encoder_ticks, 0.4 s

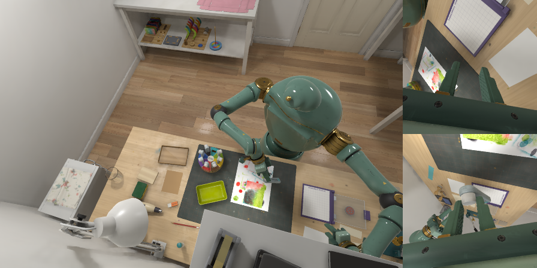R joints 108 13 -75 98 -104 77 -74, 471 125 1000, -1 64 -77, -67 -58 -46, 23. L joints 138 75 -125 76 -105 139 -84, 436 474 934, -32 -48 -82, 46 68 -57, 34. Torso joints 189. Base. Camera 845 187 2060, -24 -40 -89, -76 65 -9
3274,2193,1194,3165,865,2926,1209,23,3619,2899,628,2911,857,3624,1093,34,189,0,0,2048

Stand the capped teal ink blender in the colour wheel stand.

3343,2398,1227,3339,888,2968,1031,0,3619,2899,628,2912,856,3624,1094,34,189,0,0,2048
